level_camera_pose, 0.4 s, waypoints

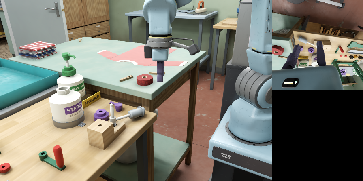R 60 255 624, 0 100 -6, -17 -6 -98, 49. Base. Camera 475, -2 43 90, 100 4 0
R515564406500600494483494402049 B500500500

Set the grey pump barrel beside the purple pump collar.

R507584421483599502521506402049 B499500500
